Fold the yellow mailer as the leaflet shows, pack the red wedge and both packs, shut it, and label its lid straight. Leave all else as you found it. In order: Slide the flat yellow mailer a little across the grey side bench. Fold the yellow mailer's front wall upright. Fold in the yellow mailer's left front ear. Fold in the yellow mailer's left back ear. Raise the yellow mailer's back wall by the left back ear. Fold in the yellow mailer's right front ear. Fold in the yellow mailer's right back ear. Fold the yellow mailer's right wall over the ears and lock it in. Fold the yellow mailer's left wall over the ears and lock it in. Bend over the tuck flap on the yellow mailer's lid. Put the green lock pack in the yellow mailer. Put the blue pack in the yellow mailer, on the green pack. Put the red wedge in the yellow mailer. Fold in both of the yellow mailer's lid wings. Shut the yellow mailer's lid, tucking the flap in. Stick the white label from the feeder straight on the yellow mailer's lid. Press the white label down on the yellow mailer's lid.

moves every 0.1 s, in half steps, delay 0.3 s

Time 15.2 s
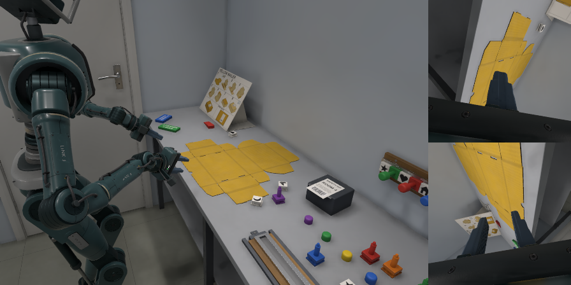C526 R471644500551547572452585478038e413609392 L440644561578558524549420534000e337615592

hold
hold
hold
hold
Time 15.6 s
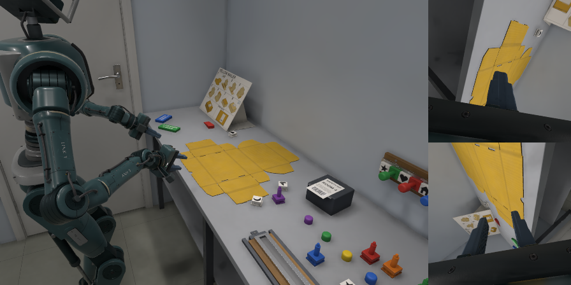C526 R469644503551547572452585478038e412609395 L438644565577558525549420535000e335615595

hold
R526512513492508501500 L531512494501500504500
R554526525482518504500 L563528485503500510500
R580538536476526505500 L592540479506500513500
R590544540473532506500 L606546477506500515500
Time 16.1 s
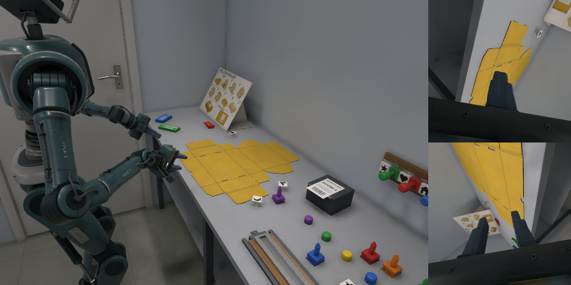C526 R469644504550547572452585478038e412609395 L438644565577558525549420535000e335615595

R595544542469534506500 L612546475506500515500
R591542542469532508500 L612548475506500515500
R571542533476526505500 L598550479504500514500
R547544522484518502500 L576550483503500510500
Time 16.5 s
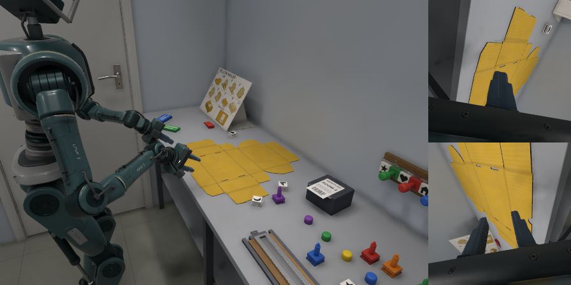C526 R484651510560559555446580474038e418618413 L455652562572563528555423532000e352620586

R523542509 L545546492503500506500
R510534503 L518540498
R504528501 L504532501
R500520502 L502524500
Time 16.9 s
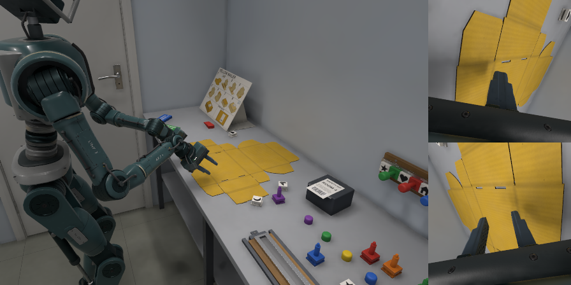C526 R499660518565569532438572471038e426622435 L476662558566569530562428530000e373620575

R500512500 L500514502
R500508500500500502500
hold
hold
